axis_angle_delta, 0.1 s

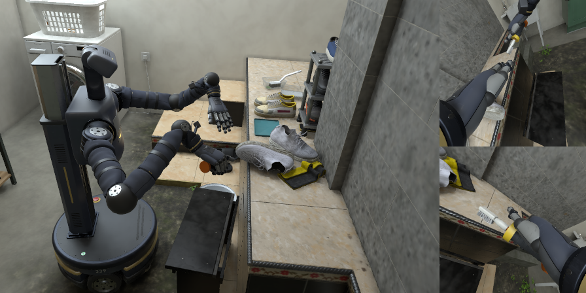R 516 -375 832, 17 -12 -98, 89 -41 21, 0, tips 65 96 78, 21 42 88, 5 38 83, -11 38 76, -29 41 67. L 540 -52 857, -10 -17 -98, -27 95 -14, 30, tips 55 -104 74, 27 -143 97, 4 -154 102, -18 -145 98, -40 -123 85. Base. Camera 326 -1333 1564, 16 83 -53, 99 -16 6

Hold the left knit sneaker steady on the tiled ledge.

right position: 0.0 0.0 0.0; thumb: -0.1 -0.1 0.2; index: 0.0 -0.1 -0.6; middle: 0.0 0.0 -0.7; ring: 0.0 -0.1 -0.4; little: 0.0 0.0 -0.2
left position: 0.0 0.0 0.0; gripper: 3.0; thumb: 0.0 0.0 0.0; index: 0.0 0.0 0.1; middle: 0.0 0.0 0.0; ring: 0.0 0.0 0.0; little: 0.0 0.0 0.0
base: 0.4 0.0 0.2
